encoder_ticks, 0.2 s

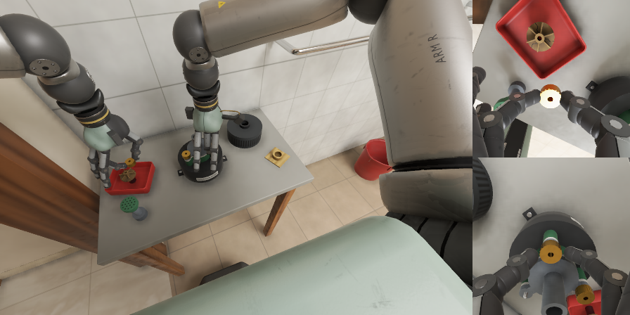R joints 120 20 -115 104 -70 24 18, 508 -84 129, 0 0 -100, -89 45 0, 28, tips 0 -24 145, 23 101 131, 0 22 146, -23 102 129. L joints 129 27 -127 107 -63 29 -72, 515 156 144, -1 0 -100, 54 -84 0, 18, tips 0 18 144, 23 -78 144, 0 -18 146, -23 -79 145. Torso joints 639. Base. Camera 126 -25 558, 57 -20 -79, -33 -94 0
3414,2276,738,3227,1252,2321,2255,28,0,-24,145,23,101,131,0,22,146,-23,102,129,3519,2352,604,3265,1326,2374,1230,18,0,18,144,23,-78,144,0,-18,146,-23,-79,145,639,0,0,2048

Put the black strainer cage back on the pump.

3426,2279,744,3224,1243,2335,2249,37,0,-30,145,23,103,128,0,28,146,-23,102,130,3511,2330,614,3248,1325,2380,1239,3,0,1,137,23,-78,144,0,8,134,-23,-79,145,639,0,0,2048
